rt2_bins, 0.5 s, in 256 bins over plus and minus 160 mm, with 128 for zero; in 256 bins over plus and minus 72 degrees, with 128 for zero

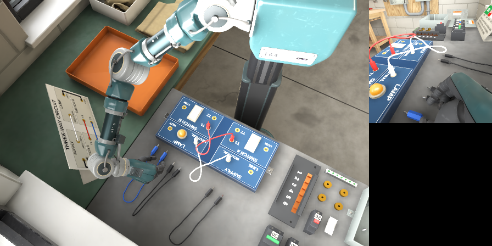R 314 -322 43, -59 23 -77, 34 94 1, 12, tips 15 27 124, 15 66 125, 6 44 74, -10 40 66, -22 39 60. Base. Camera 634 -103 1113, -41 -13 -90, -21 98 -5

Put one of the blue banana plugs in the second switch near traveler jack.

0 111 132 121 128 127 127 222 128 128 128 128 128 128 128 128 128 128 128 128 128 128 128 128 128 128
